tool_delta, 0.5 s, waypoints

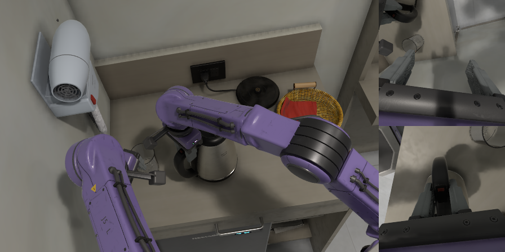R -102 859 506, 0 100 1, -68 -1 73, 29. L -204 705 333, 1 98 22, -34 21 -92, 94. Camera 1023, -9 82 56, 99 11 0

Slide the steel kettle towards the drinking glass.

R479458500501501426473 L481486546538486440500
